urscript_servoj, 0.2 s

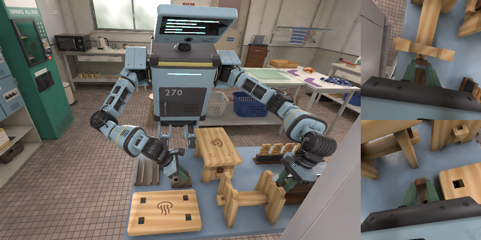R joints 68 29 -65 92 -98 61 -42, 480 -17 66, -1 65 -76, 100 0 -1, 27. L joints 89 40 -66 58 -94 88 -75, 607 342 130, 0 -26 -97, -100 0 0, 27. Torso joints 470. Base. Camera 1018 -111 676, -85 10 -51, 9 100 4
servoj([1.1915, 0.5034, -1.1424, 1.6047, -1.7149, 1.0660, -0.7251]) # right
rq_move(193) # right
servoj([1.5530, 0.6962, -1.1478, 1.0086, -1.6434, 1.5331, -1.3160]) # left
rq_move(193) # left
set_torso([0.470])
set_base([0.000, 0.000, 0.0000])

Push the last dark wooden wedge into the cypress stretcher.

servoj([1.2163, 0.5142, -1.1314, 1.6375, -1.7039, 1.0934, -0.6928]) # right
rq_move(255) # right
rq_move(255) # left
set_base([0.000, 0.000, -0.0001])
